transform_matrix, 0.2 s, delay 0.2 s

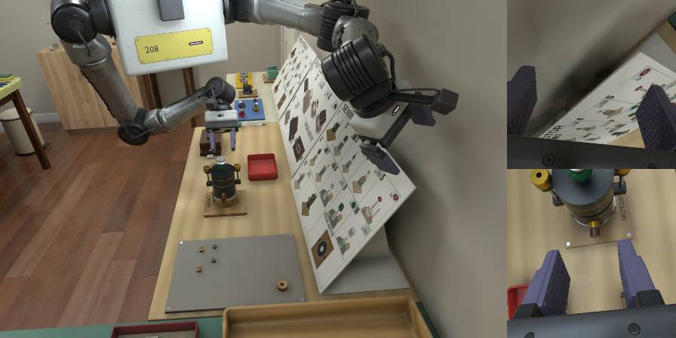R 219 68 939, 66 -24 -72, -34 -94 0, 47. L 701 254 1131, 11 60 -79, 21 -79 -57, 94. Base. Camera 1088 -167 1415, -79 30 -53, 38 92 -5
right matrix: 0.673 -0.341 0.656 0.219 -0.245 -0.940 -0.238 0.068 0.698 -0.001 -0.717 0.939; gripper: 0.047
left matrix: 0.970 0.214 0.112 0.701 0.105 -0.790 0.603 0.254 0.218 -0.574 -0.789 1.131; gripper: 0.094
base: 0.000 0.000 0.000

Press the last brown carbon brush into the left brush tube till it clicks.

right matrix: 0.686 -0.342 0.642 0.217 -0.250 -0.940 -0.233 0.068 0.683 -0.001 -0.730 0.945; gripper: 0.060
left matrix: 0.970 0.214 0.112 0.702 0.104 -0.790 0.604 0.254 0.218 -0.574 -0.789 1.131
